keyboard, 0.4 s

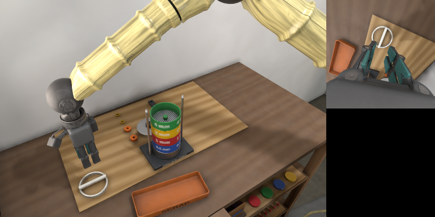R -244 587 467, 1 100 0, -57 0 82, 33. Base. Camera 748, -2 65 76, 100 3 0

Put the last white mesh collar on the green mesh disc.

> a10 f64 s6 e4
